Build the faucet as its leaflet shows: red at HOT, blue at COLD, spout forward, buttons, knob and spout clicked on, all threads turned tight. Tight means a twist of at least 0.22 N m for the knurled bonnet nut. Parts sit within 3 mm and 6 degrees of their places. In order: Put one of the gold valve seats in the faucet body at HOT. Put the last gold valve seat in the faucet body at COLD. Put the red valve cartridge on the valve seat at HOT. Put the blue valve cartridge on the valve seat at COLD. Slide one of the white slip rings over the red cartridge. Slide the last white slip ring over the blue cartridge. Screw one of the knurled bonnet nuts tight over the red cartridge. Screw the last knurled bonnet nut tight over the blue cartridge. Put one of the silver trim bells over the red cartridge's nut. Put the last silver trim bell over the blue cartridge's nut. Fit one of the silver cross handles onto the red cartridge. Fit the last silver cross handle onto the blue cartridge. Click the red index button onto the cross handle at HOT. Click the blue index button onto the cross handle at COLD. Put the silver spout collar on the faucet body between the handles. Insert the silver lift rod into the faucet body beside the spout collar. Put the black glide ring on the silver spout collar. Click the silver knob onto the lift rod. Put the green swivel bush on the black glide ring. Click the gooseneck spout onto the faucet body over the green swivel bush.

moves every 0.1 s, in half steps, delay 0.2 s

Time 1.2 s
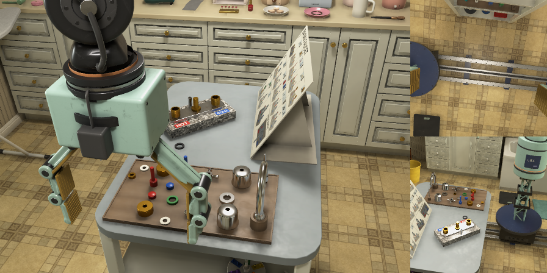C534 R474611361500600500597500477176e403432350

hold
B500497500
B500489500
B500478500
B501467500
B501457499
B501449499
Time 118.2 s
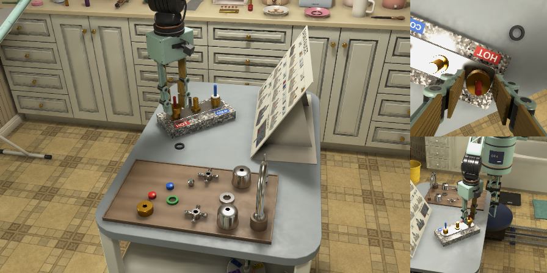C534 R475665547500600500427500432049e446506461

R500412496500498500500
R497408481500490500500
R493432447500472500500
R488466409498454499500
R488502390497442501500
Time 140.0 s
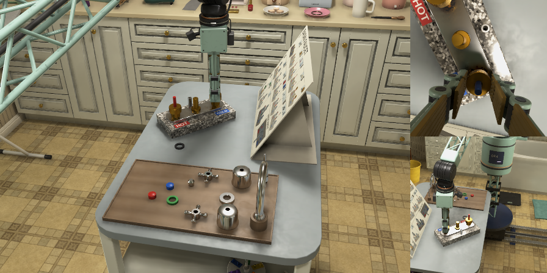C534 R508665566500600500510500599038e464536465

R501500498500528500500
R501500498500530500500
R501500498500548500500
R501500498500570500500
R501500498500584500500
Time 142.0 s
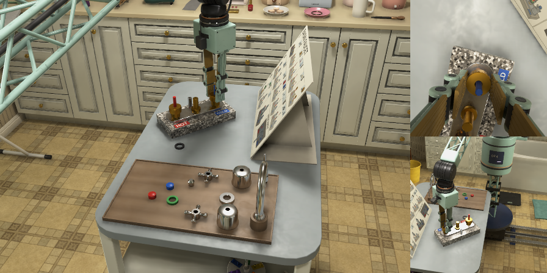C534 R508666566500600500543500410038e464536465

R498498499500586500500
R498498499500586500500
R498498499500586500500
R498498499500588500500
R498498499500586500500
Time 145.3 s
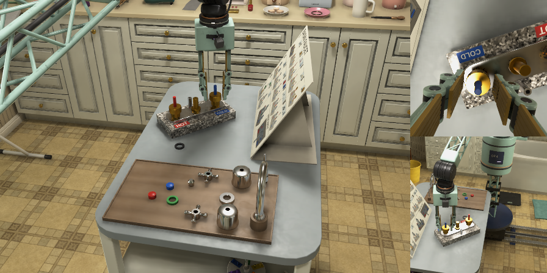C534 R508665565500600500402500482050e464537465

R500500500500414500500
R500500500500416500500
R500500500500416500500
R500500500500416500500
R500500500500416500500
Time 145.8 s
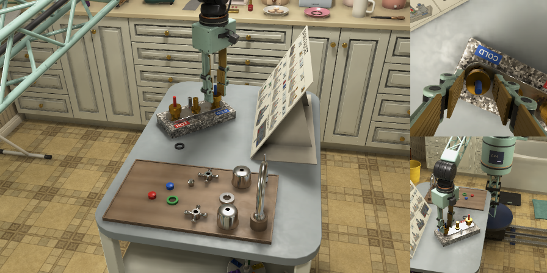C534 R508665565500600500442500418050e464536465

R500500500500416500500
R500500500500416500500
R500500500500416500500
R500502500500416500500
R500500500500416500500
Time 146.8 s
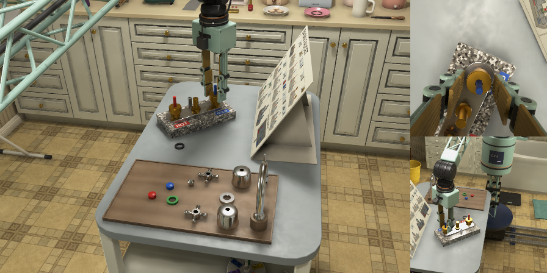C534 R508665565500600500579500439050e464536465

R500500500500416500500
R500500500500416500500
R500500500500416500500
R501500498500416500500
R500500500500416500500
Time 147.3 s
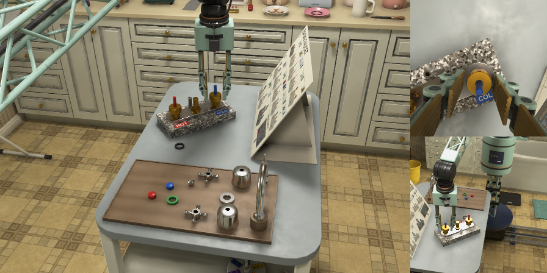C534 R508665565500600500599500512050e464536465

R500500500501416498500
R500500500501416498500
R500500500500416500500
R502498501500416500500
R500500500500416500500
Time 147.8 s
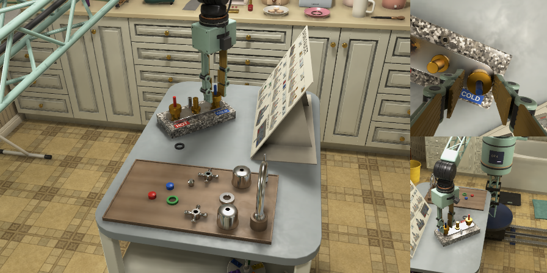C534 R508665565500600500563500577050e464536465

R500500500500416500500
R500500500500416500500
R500502500500416500500
R500500500500416500500
R500500500500416500500
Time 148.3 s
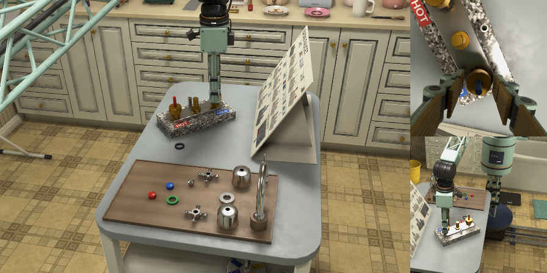C534 R508665565500600500492500600050e464536465

R500500500500416500500
R500498500500430500500
R500500500500452500500
R500502500500474500500
hold
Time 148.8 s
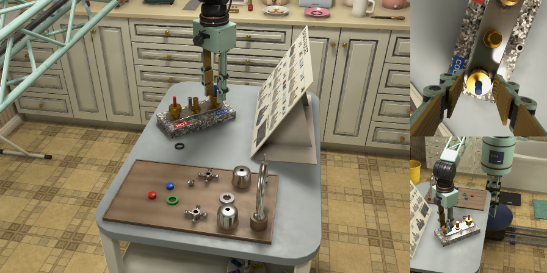C534 R508665565500600500430500571050e464537465

R500500500500498500500
R500500500500500500460
R500500500500500500460
R500500500500500500460
hold
R500500500500500500460
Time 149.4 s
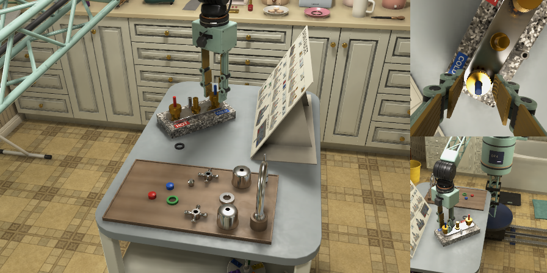C534 R508665565500600500424500565044e464537465

hold
hold
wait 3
R500500500500536500500
R500500500500570500500
R500500500500586500500
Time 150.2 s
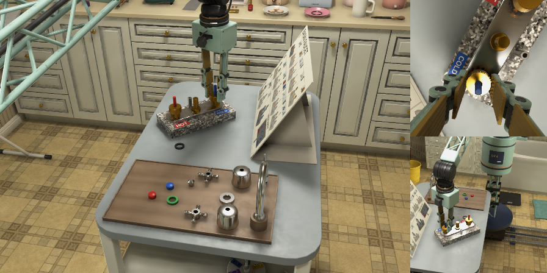C534 R508665565500600500425500566038e464537465

R500500500500586500500
R500498500500586500500
R500498500500586500500
R501498498500586500500
R501498498500586500500
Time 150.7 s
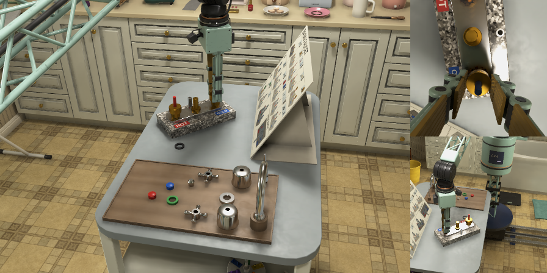C534 R508665565500600500493500600038e464536465

R501498498500586500500
R501498498500586500500
R501498498500586500500
R501498498500586500500
R499498497500586500500
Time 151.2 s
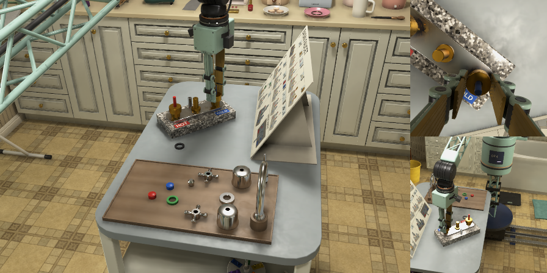C534 R508666566500600500565500576038e464536465

R499498497500586500500
R499498497500586500500
R499498497500586500500
R499498497500586500500
R499498497500586500500
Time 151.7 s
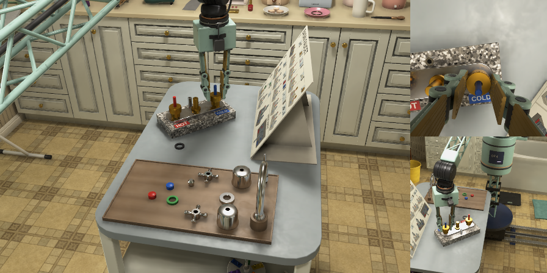C534 R508666566500600500600500508038e464536465

R499498497500586500500
R499498497499586502500
R499498497499586502500
R499498497499586502500
R499498497500586500500
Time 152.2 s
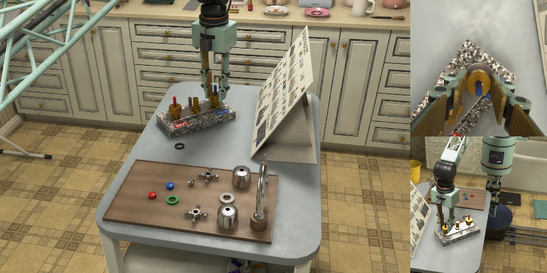C534 R508666566500600500576500435038e464536465

R499498497500586500500
R499498497500588500500
R498498499499588502500
R498498499502586501500
R498498499502586501500
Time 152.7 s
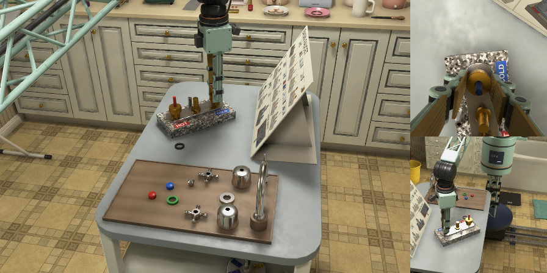C534 R508666566501600500508500400038e464537465

R498498499500586500500
R498498499500586500500
R498498499502586501500
R498496499502586501500
R498496499500586500500
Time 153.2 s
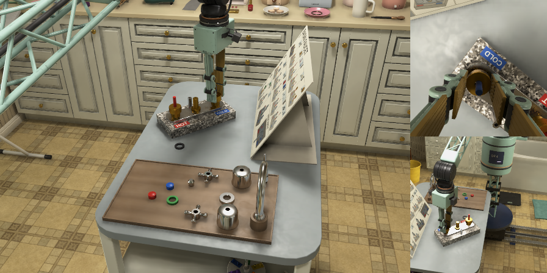C534 R508666565500600500435500424038e464537465

R498496499500586500500
R498496499500586500500
R498496499500586500500
R498496499500564500500
R500496500500530500500
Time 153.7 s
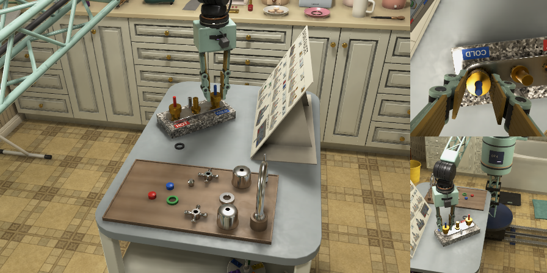C534 R508666565500600500400500491038e464537465

hold
R500496500500500500500
R500496500500500500511
hold
hold
hold
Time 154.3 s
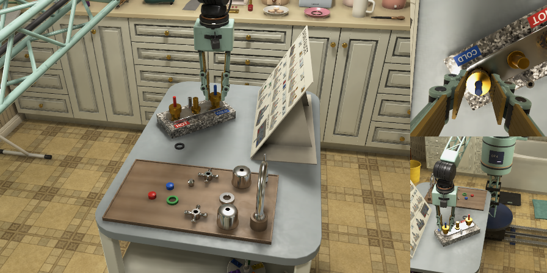C534 R508666565500600500401500513041e464537465

R498502499
R498502499500478500500
R500500500500446500500
R500500500500422500500
R500502500500416500500
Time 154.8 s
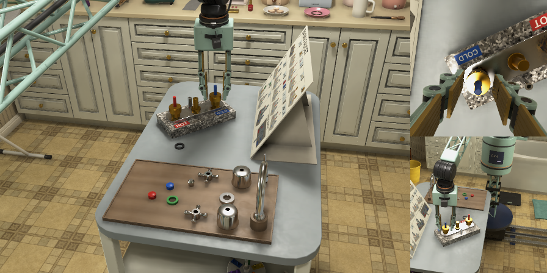C534 R508665565500600500400500495050e464536465

R500500500500416500500
R500500500500416500500
R500500500500416500500
R500500500500416500500
R500500500500416500500
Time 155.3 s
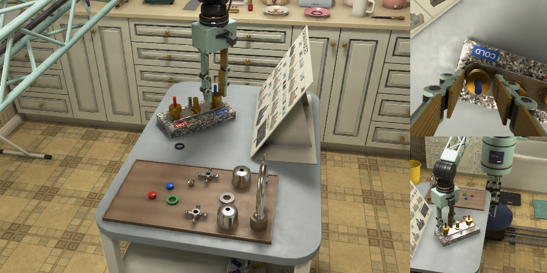C534 R508665565500600500431500427050e464536465

R500500500500416500500
R500500500500414500500
R500500500500416500500
R500500500500416500500
R500500500500416500500
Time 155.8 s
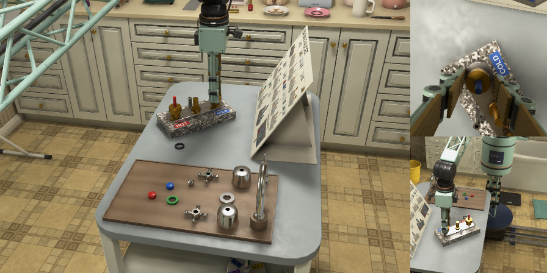C534 R508665565500600500501500400050e464536465

R500500500500416500500
R500500500500416500500
R500500500500416500500
R500500500500416500500
R500500500500416500500
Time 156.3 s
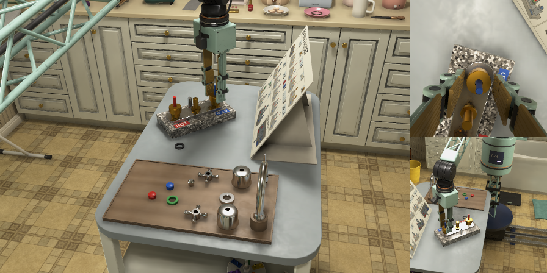C534 R508665565500600500570500429050e464536465

R500500500500416500500
R500500500501416498500
R500500500501420498500
R500500500500438500500
R500500500500460500500
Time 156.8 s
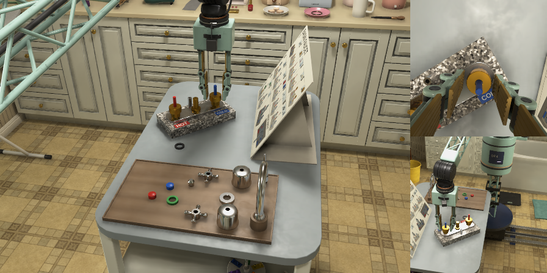C534 R508665565500600500600500496050e464536465

R500500500500482500500
R500500500500494500500
hold
R501502498500502500460
R500498500500502500460
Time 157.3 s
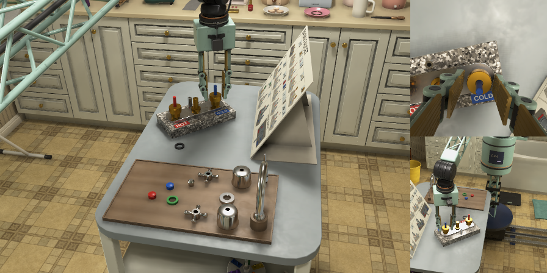C534 R508665565500600500599500516050e464536465

R500498500500500500460
R500500500500500500460
R500502500500500500490
R500502500500500500490
R500502500500500500490
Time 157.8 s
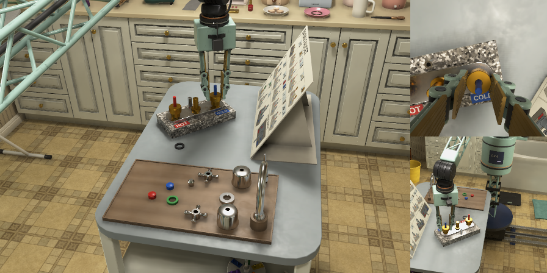C534 R508665565500600500599500515038e464536465

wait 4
R498502499500534500500
R498502499500568500500
R500500500500584500500
R500500500500584500500
R500500500500580500500
R500500500500560500500
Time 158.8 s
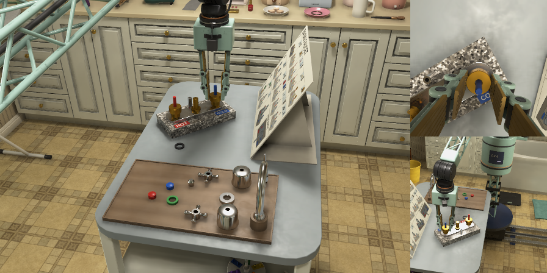C534 R508665565500600500595500470038e464536465

R500500500500540500500
R500500500500530500500
R500500500500528500500
R500500500500528500500
R500500500500528500500
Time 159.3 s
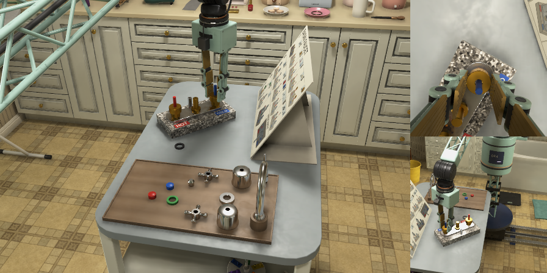C534 R508665565500600500572500431038e464536465

R500500500500528500500
R500500500500542500500
R500500500500564500500
R500500500500574500500
R500500500500558500500
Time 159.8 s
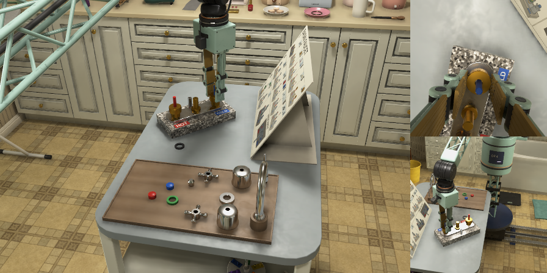C534 R508665565500600500546500411038e464536465

R501500498500540500500
R501500498500530500500
R501500498500528500500
R501500498500528500500
R501500498500528500500
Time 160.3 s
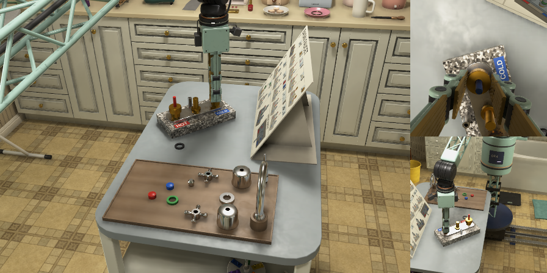C534 R508665565500600500504500400038e464536465

R500500500500490500500
hold
hold
hold
hold
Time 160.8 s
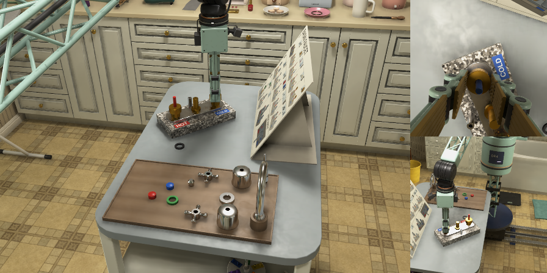C534 R508665565500600500501500400038e464536465

R500500500500534500500
R500500500500568500500
R500500500500586500500
R500500500500582500500
R501500498500554500500
hold
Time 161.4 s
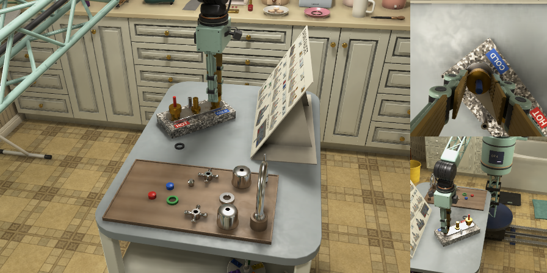C534 R508665565500600500456500410038e464537466

R500500500
hold
R500500500500504500511
hold
hold
hold
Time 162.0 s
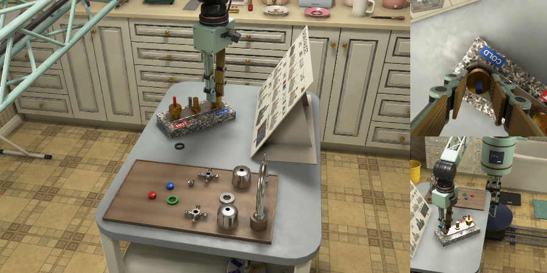C534 R508665565500600500443500418038e464537465

hold
hold
R500476500
R500450500
R499418497
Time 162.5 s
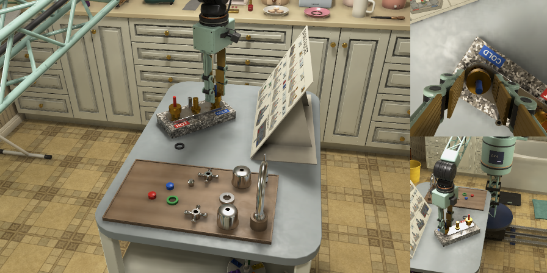C534 R508664565500600500442500418049e463536465

R500406489500500500503
R508416462500498500503
R514434430499496502504
R518470405499494502500
R517496396497492501504
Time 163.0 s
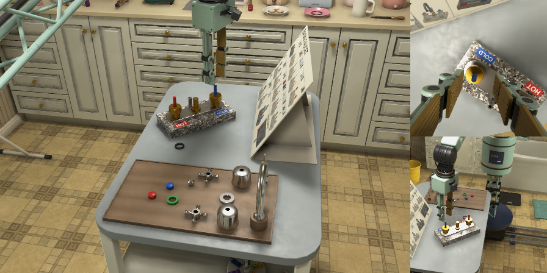C534 R509644558501600501443502418052e463514458

R519512393497492501500
R522516392495492502500
R520518391495494502500
R519520393495494502504
R519520393497492501500
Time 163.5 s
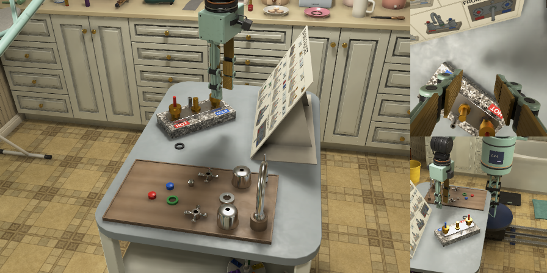C534 R514646531501600502449502414056e467493445

R520518391497492501500
R520520391496494500500
R519518393496494500504
R519520393495492502500
R519518393495492502500
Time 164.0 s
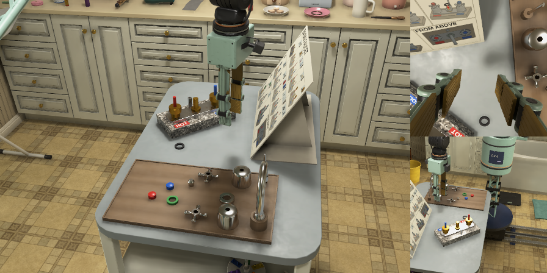C534 R519652503501600502454502411064e473482433

R521520393496494500500
R519520397496494500500
R516528413496494500500
R510538437
R506540467496498500500
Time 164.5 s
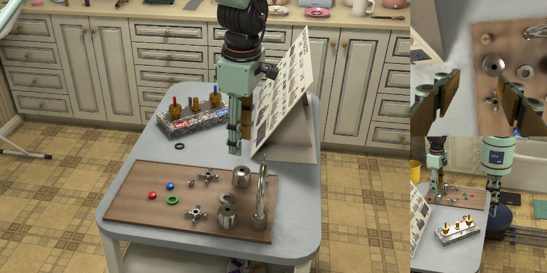C534 R523657477500600502460502408064e481476422

R501532487
R499518497
R500506500
hold
R499500502500500500500
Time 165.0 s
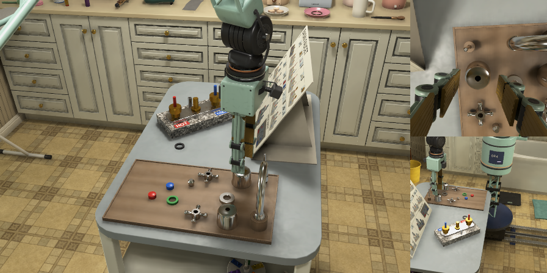C534 R524664472500600500461500408064e484479423

hold
hold
R499516502
R497534503
R497550503
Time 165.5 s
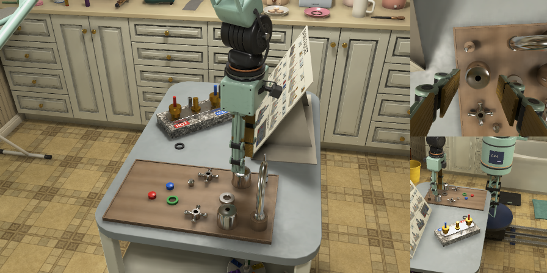C534 R524664472500600500461500408064e484480423

R497550501
R500538500
R500526500
R500512500
hold
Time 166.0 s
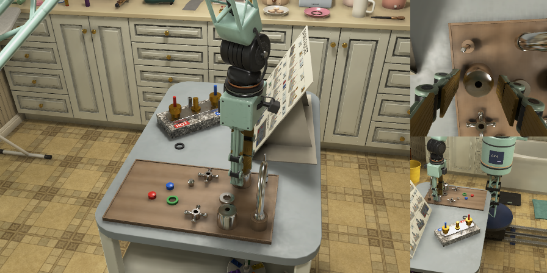C534 R523675472500600500461500408064e487488428

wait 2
R500500500500500500460
R500500500500500500460
R500500500500500500460
hold
R500500500500500500460
